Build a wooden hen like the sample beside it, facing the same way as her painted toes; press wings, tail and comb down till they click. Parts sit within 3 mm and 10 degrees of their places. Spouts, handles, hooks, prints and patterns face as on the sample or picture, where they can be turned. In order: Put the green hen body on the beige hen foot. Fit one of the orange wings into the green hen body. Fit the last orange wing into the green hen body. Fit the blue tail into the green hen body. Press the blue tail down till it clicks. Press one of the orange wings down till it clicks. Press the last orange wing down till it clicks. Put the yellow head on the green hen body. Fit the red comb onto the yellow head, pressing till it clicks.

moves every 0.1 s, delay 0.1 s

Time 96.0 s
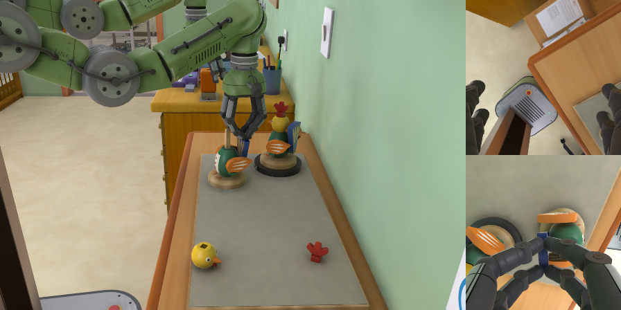C526 R505592469500600500406500467000t519494645i518507646m482508646r482493646e442548428 L473576541500600500585500447126t518574647i518426647m482426647r482574647e406534509

Ri500491496m500492496r500508496
Rt500505498i500489496m500491496r500510496
R500498499t500506497i500488495m500489495r500511495
R500494499t500507497i500487494m500488495r500512494
R503489496500502499500t500508496i500486493m500487494r500514493
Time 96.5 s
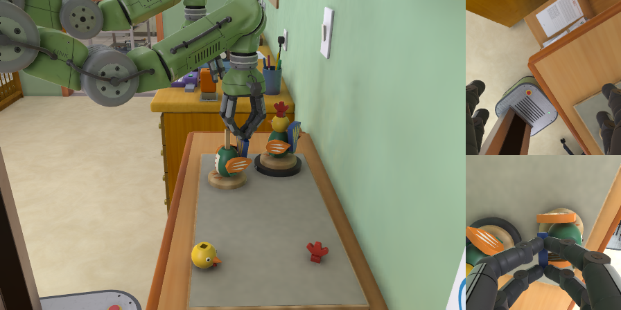C526 R505591469500600500406500467000t519494645i518507646m482508646r482492646e442548427 L473576541500600500585500447126t518574647i518426647m482426647r482574647e405534509

R510488488500507499500t500509496i500484492m500486493r500515492
R517490478500513498500t500509495i500483491m500485492r500517491
R516498470500520497500t500510494i500482490m500484491r500518490
R508506467500525496500t500511494i500481490m500482491r500519490
R487519472500526496500t500512494i500479489m500481490r500521489
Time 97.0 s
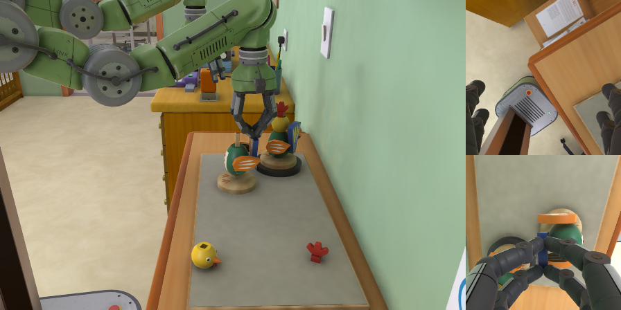C526 R511588460504600500401504488000t519494645i518507646m482507645r482492646e444547425 L473576541500600500585500447126t518574647i518426647m482426647r482574647e405534509

R470526481500524495500t500513493i500479488m500480489r500522488
R465525490500518497500t500514492i500477487m500479488r500523487
R469525495500512500500t500516491i500478487m500479488r500525486
R478525497t500518491i500478487m500479488r500528485
Rt500520490i500478487m500479487r500530484
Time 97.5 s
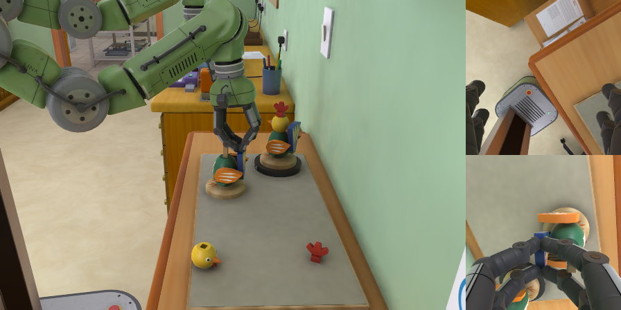C526 R502592453513599500403513520000t519491646i518504644m482504644r482488646e431556418 L472576540500600500585500447126t518574647i518426647m482426647r482574647e405534509

Rt500521489i500477486m500479486r500531483
Rt500522488i500476485m500478485r500532482
R490523499t500523488i500475484m500477485r500534481
R494516499500500509500i500474483m500476484r500535480
R499508498501500512500t500524487i500473483m500475483r500536479
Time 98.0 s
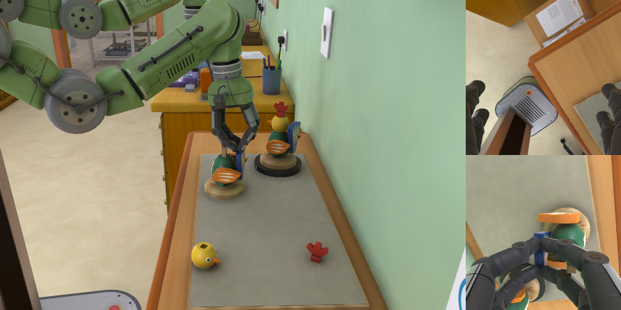C526 R502592453514599499403514522000t519490646i518503644m482504644r482488646e430557418 L472576540500600500585500447126t518574647i518426647m482426647r482574647e406534509

R502503498501500512500
R502499499500500509500t500524487i500472481m500473482
R500498499500499505500
hold
R499499499t500521488i500473482m500475483r500531482
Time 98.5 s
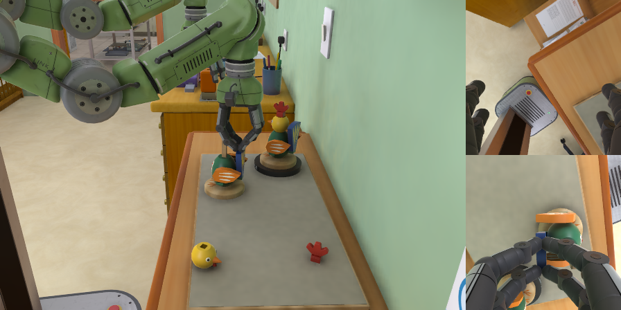C526 R503592453501600500402501522000t519493646i518505645m482506645r482490646e437553419 L473576541500600500585500447126t518574647i518426647m482426647r482574647e405534509

Rt500523486i500470479m500472480r500534479
Rt500522487i500470480m500472481
Rt500516491i500478486m500480487r500525486
Rt500502498i500495497m500496497r500509496
R499499499t500493501i500508501m500508501r500496501
Rt500491501i500510501m500510501r500494501
Rm500511502r500492501
